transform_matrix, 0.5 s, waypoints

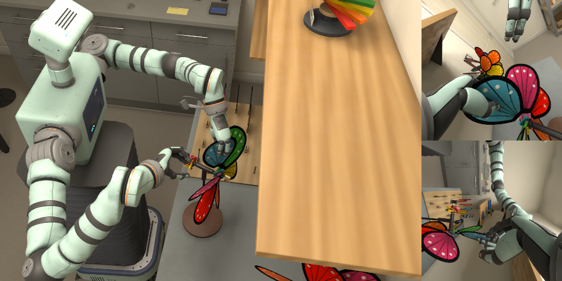R 416 -284 1281, 70 22 -67, -8 97 23, 26, tips 13 20 104, 20 59 106, 5 58 105. L 503 -183 1233, 5 -3 -100, -47 88 -4, 0, tips 13 -34 103, 20 -43 106, 5 -43 105. Base. Camera 480 -810 1994, -1 66 -75, 100 5 3
right matrix: -0.705 -0.083 0.704 0.416 0.108 0.969 0.222 -0.284 -0.701 0.233 -0.674 1.281; gripper: 0.026; thumb: 0.013 0.020 0.104; index: 0.020 0.059 0.106; middle: 0.005 0.058 0.105
left matrix: -0.881 -0.470 0.046 0.503 -0.471 0.882 -0.026 -0.183 -0.029 -0.044 -0.999 1.233; gripper: 0.000; thumb: 0.013 -0.034 0.103; index: 0.020 -0.043 0.106; middle: 0.005 -0.043 0.105
base: 0.000 0.000 0.000

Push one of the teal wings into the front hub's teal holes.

right index: 0.020 0.058 0.105
left matrix: -0.877 -0.478 0.053 0.508 -0.481 0.873 -0.080 -0.175 -0.008 -0.095 -0.995 1.230; thumb: 0.022 -0.078 0.064; index: 0.010 -0.013 0.086; middle: 0.002 -0.018 0.085
